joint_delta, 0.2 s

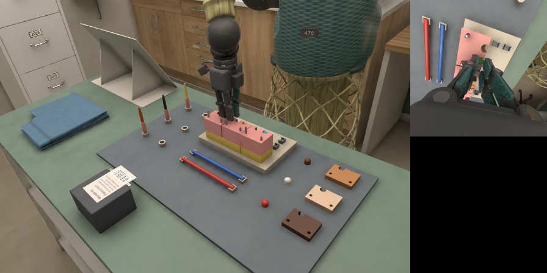R joints 146 7 16 122 -29 -30 -37, 612 -133 124, 0 0 -100, -96 29 1, 12. Torso joints 647. Base. Camera 1342 215 618, -70 -42 -58, -45 89 -10

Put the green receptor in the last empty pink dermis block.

R500500500500500500500510 B500500500
